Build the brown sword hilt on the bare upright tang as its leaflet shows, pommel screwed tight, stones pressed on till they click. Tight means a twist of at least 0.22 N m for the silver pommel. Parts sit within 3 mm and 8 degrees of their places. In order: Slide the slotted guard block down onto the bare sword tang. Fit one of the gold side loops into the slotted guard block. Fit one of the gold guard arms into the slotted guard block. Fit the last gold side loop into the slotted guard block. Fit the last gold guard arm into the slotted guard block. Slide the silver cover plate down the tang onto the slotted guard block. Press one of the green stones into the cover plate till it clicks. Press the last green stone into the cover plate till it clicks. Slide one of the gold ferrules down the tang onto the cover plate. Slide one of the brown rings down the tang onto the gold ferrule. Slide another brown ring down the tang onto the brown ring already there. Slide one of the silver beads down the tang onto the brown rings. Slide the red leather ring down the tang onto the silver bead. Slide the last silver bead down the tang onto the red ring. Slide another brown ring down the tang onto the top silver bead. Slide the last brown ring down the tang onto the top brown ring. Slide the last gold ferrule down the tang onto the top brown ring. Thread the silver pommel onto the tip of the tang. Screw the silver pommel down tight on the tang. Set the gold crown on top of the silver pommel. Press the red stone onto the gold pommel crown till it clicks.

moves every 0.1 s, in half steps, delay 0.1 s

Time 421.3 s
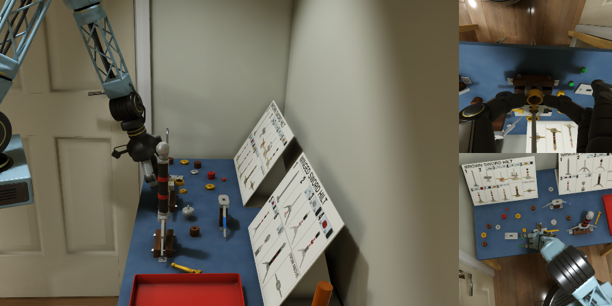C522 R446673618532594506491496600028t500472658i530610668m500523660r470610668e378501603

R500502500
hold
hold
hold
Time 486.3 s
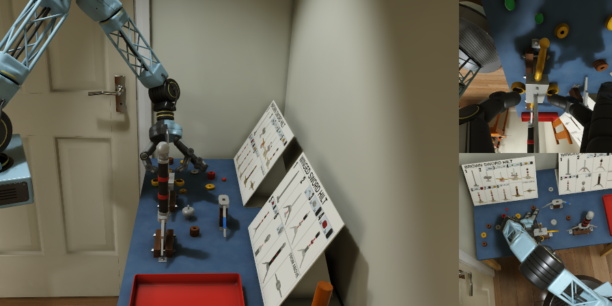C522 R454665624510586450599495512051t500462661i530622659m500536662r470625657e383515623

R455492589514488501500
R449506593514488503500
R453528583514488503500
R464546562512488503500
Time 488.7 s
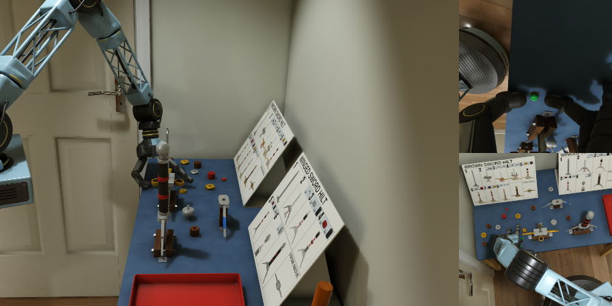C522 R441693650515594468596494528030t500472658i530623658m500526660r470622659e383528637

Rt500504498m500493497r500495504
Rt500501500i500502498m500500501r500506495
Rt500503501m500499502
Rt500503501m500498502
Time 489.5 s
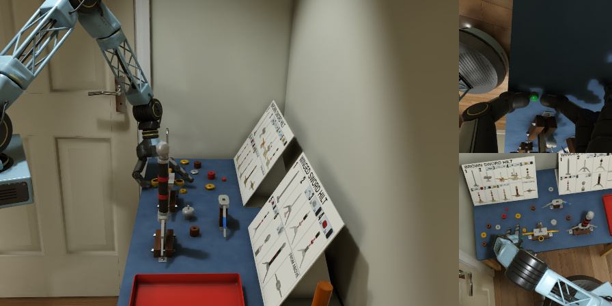C522 R441693650515594468596494528016t500478658i530624657m500517660r470624658e383528637

Rt500504500m500495500
Rt500504500m500495500
Rt500500499i500499501m500498499
Rt500501498i500496504m500496497r500497503
Ri500493506r500493506
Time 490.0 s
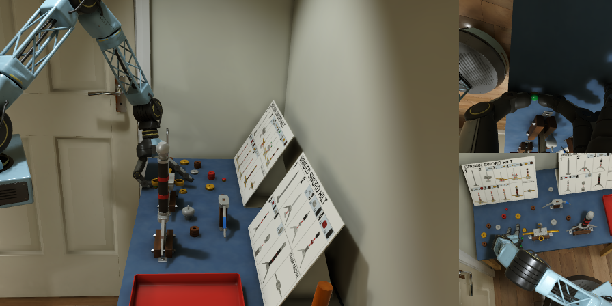C522 R441693650515594468596494528010t500480658i530624657m500514661r470624658e383527637

Rt500504498i500492506m500494497r500491508
Ri500492506m500495498r500491507
R500500498i500492506
R500496498i500492506r500497502
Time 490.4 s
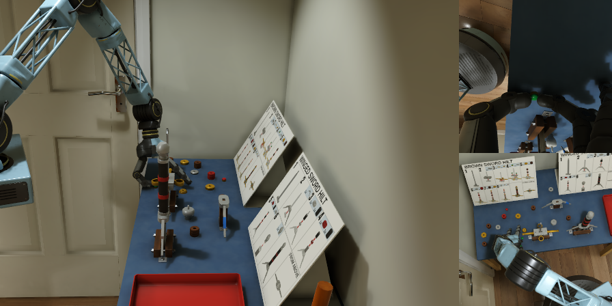C522 R441692650515594468596494528008t500481657i530618662m500513659r470613667e383527637

R500490498
R498482498i500492505r500502499
R500470500i500492505
R502450504500502500500i500492505
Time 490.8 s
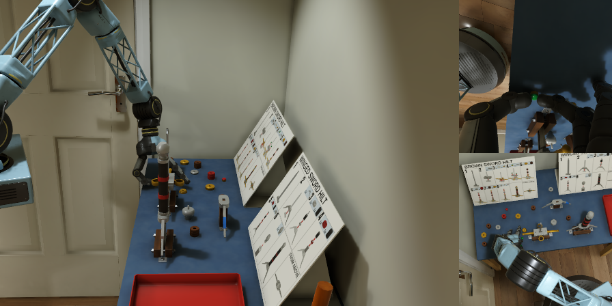C522 R441691650515594468596494528008t500481658i530612667m500513659r470608670e382526635

R504432504500506500500
R508418500500514500500i500493504
R515412491500520502500
R525422474500526502500
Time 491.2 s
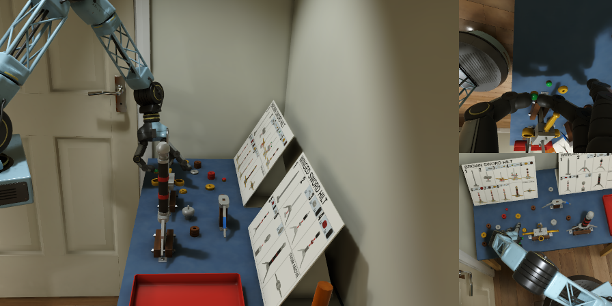C522 R442675650513594468597493522008t500481658i530603672m500512659r470611668e379518629

R533436456500528502500e513470453
R540458434498530500500e523480457
R543474419498530500500e528486462
R539490422500526500500t500502499i500501500m500497499e526494472
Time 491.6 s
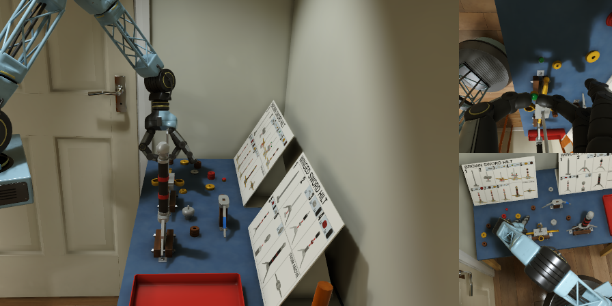C522 R449663639506594466600494501008t500481658i530601673m500512659r470611668e381511619

R532498432500520500500i500504498r500502499
R523504451498514500500i500506497r500503498
R514504469498508500500i500506496r500504497
R507502486500504500500i500505497
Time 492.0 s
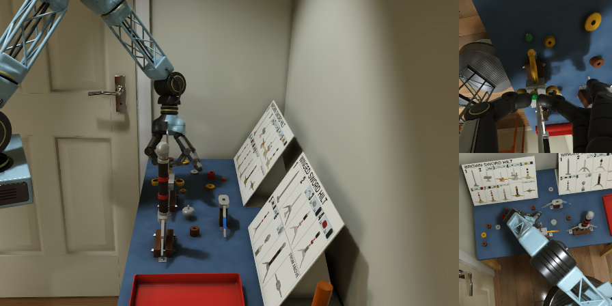C522 R455663626501594465599494488008t500481658i530605671m500512660r470613667e386510614

R502500494
Ri500503498r500502498
hold
hold
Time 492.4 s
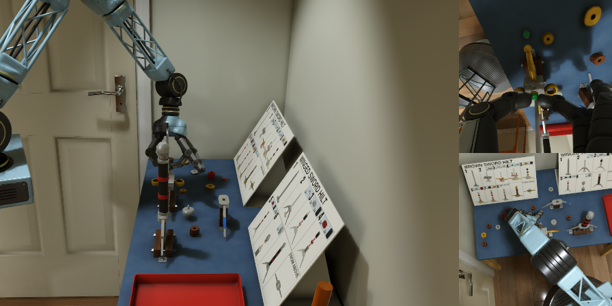C522 R455663625501594465599494487008t500481658i530609669m500512660r470614666e386510613

R500504500500500502500
R500508500
R500510500500500502500
R500510500
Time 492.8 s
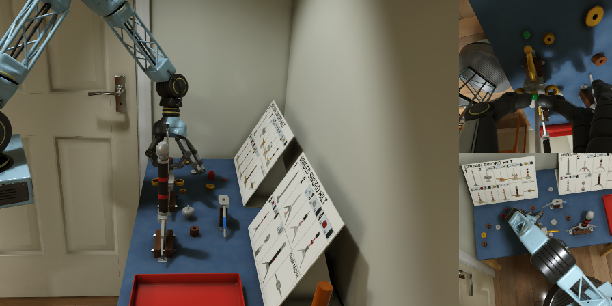C522 R455664625500594465599495487008t500481658i530610668m500512660r470611668e387511614

R500508500
R502506500
R500504498
R500504498
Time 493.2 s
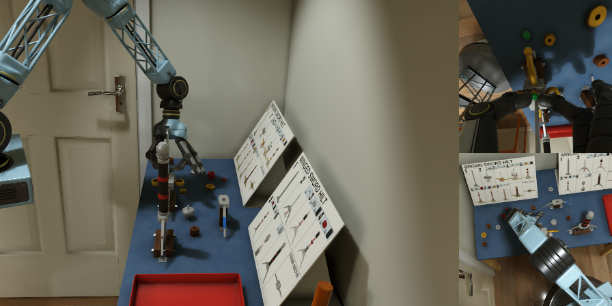C522 R455666625500594465599495487008t500481658i530610668m500512660r470611668e388512615

R500504500
R500504500
hold
hold
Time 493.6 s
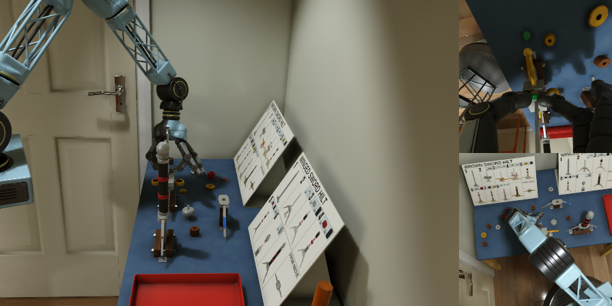C522 R455667625500594466599495487008t500481658i530610668m500512660r470611668e389512615

R500504500
R500506500t500503499i500497502m500495498r500504497
R500508500t500504499i500493504r500502499
R500510500t500504498i500492505m500493497r500499500
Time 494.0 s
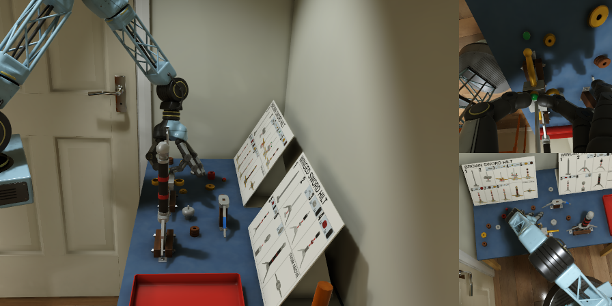C522 R455667625500594466599495487008t500481657i530609668m500513660r470611668e389513615

R500512498t500505498i500492505m500492497r500498501
R500514498t500506498i500493504m500491496r500497502
R500516498i500493503m500490496r500493504
R500516498t500507497i500495502m500489495
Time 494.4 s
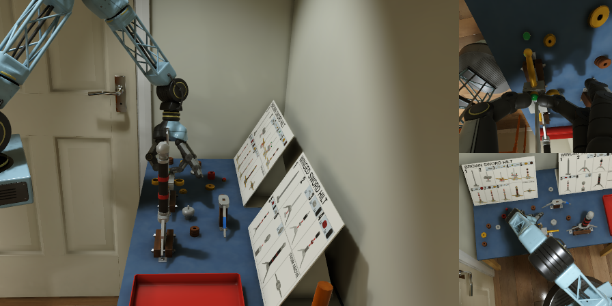C522 R455667625500594466599495487008t500481657i530600674m500513659r470609669e389513615

R500518498i500496502m500488495r500495503
Rr500495503
R500518498r500495502
Rr500497501
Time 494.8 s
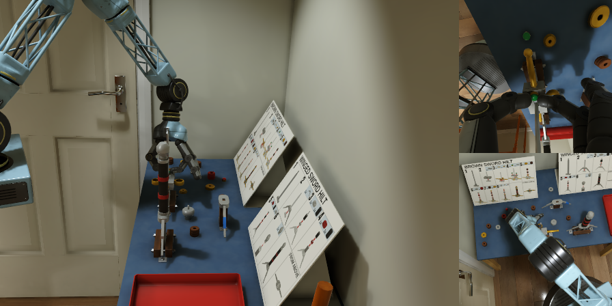C522 R455668625500594466599495487008t500481656i530595676m500513659r470602673e389513615

R500514498r500498501
R500510498r500496502
R500506498
R500500498r500497501
R500494498
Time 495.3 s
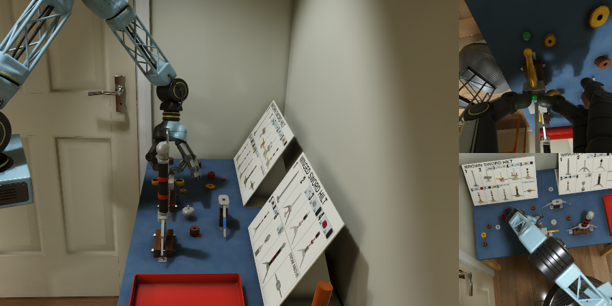C522 R455667625500594466599495487008t500481657i530595676m500512659r470596676e389513615

R500490498r500499500
R500490500
Rm500491495
Rt500505498i500499500m500494497r500499500
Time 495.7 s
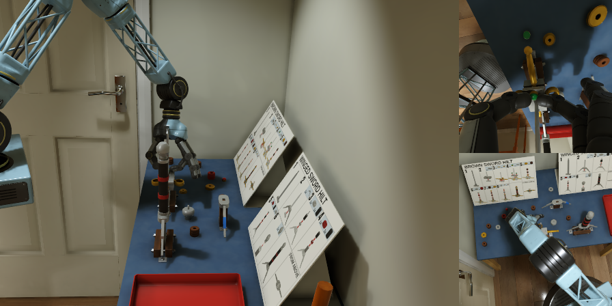C522 R455666625500594466599495487008t500481658i530595676m500512660r470595676e388512614

Rt500504498i500500499m500495497r500501500
Ri500502499r500502499
R500504500
R500510500i500503499r500502499
hold
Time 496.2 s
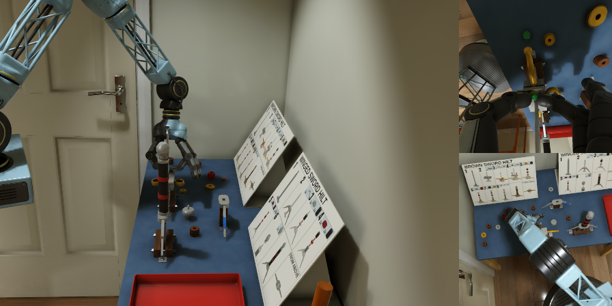C522 R455666625500594466599495487008t500481658i530596675m500512660r470596676e388512615

hold
Rm500494497
Ri500499500r500499500
Ri500498501r500498501
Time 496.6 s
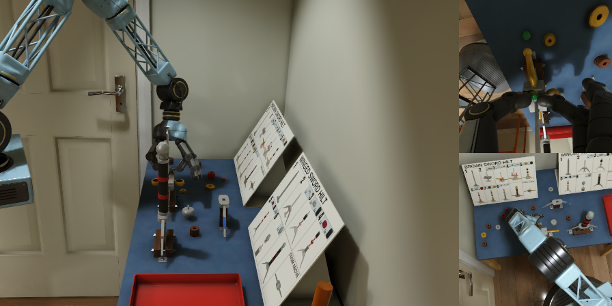C522 R455667625500594466599495487008t500481658i530597675m500512660r470597675e389513615

Rt500503499i500499501m500496498r500499501
Rt500501499i500501500m500498499r500501500
Rt500499500m500501500
hold
Rt500498500m500501500
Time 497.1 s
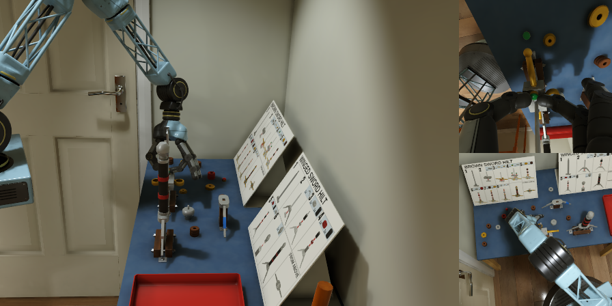C522 R455667625500594466599495487008t500481658i530596676m500512660r470597676e389513615

Rm500502500
Rt500496500m500504500
Rt500494500i500509495m500509500r500509495
Rt500494500i500517490m500509500r500517490
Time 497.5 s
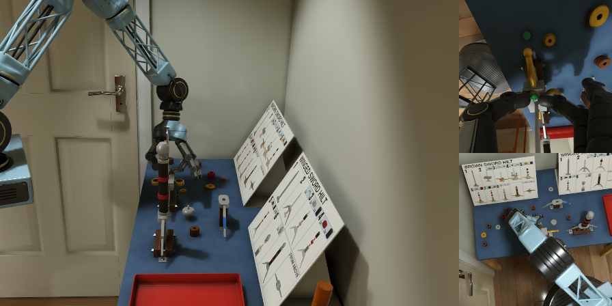C522 R455667625500594466599495487014t500478658i530597675m500515660r470597676e389513615

Rt500496500i500519488r500520488
Rt500499500i500516489r500516489
Ri500512491r500512491
Ri500509493
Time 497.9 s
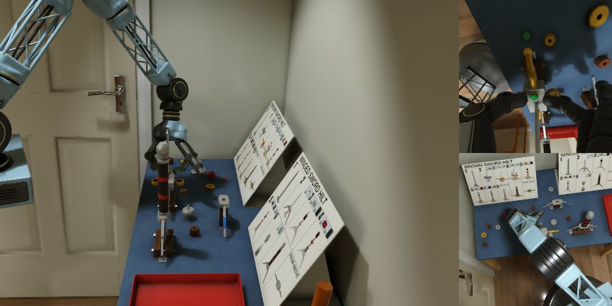C522 R455667625500594466599495487026t500474658i530615665m500523660r470617664e389513615

Ri500506495r500505496
Rr500504496
Rr500503497
hold
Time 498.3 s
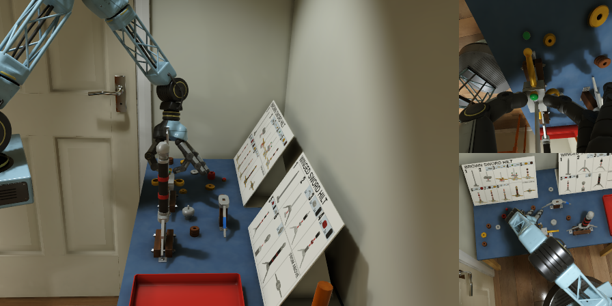C522 R455667625500594466599495487026t500474658i530624657m500523660r470622659e389513615

R500498500
R500492508
R503486516
R504486526498504500500
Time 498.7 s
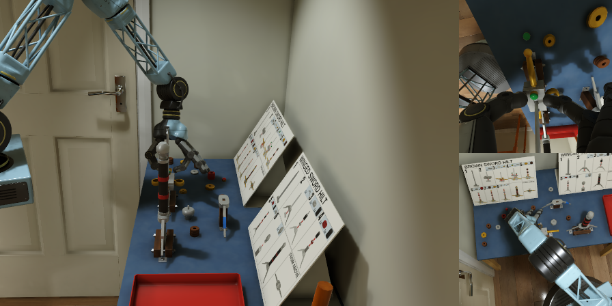C522 R455666626500594466599495487026t500474658i530624657m500523660r470625657e388512615

R504488534496510500500
R505496554496518500500
R508504572494526500500
R513520581492534500500
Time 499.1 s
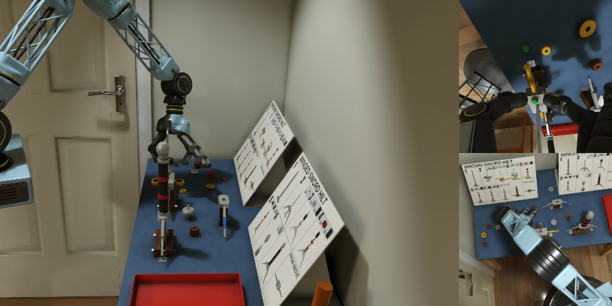C522 R456664635497593464597495478026t500474658i530624657m500523660r470625657e388515619

R515534579492542500500
R512550559492544500500
R506560536494544502500
R493564514494540502500
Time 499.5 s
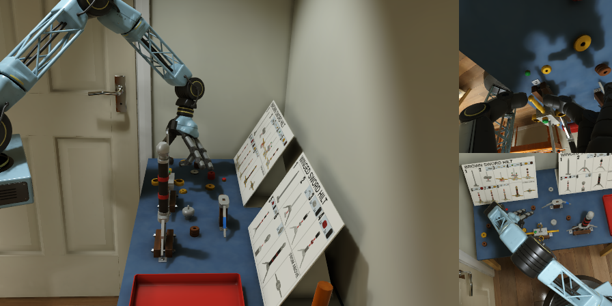C522 R458672649485591460587492450026t500474658i530624657m500523660r470625657e394529631

R486558499496534502500
R484544495498524500500
R488528495500516500500
R492512496
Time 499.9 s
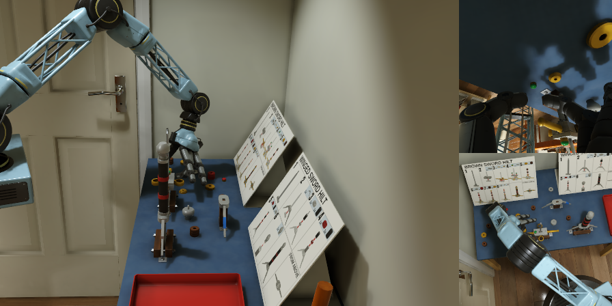C522 R456682650476589462574492434026t500474658i530624657m500523660r470625657e400539636

hold
hold
hold
R498512494
R493524490
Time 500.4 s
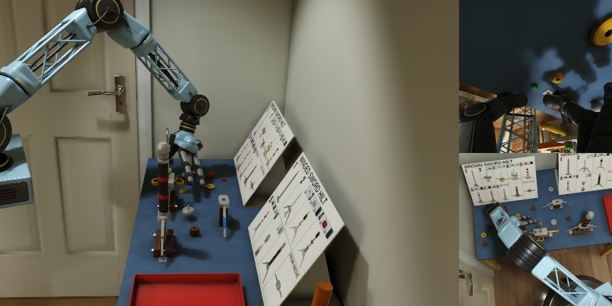C522 R455684649475589463572492431026t500474658i530624657m500523660r470625657e400540636

R491530488502500500500
R491528488502500498500
R493524488
R496520492
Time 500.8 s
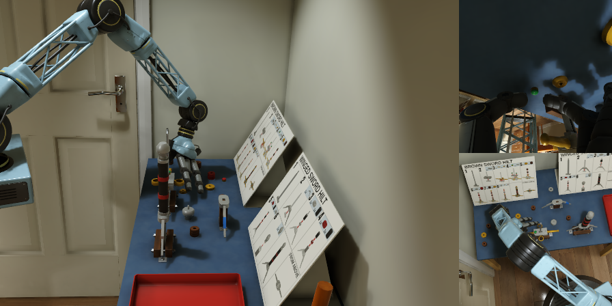C522 R454689647475590463572492431026t500474658i530624657m500523660r470625657e401541636

R496512494
R498508496
R498504498
hold
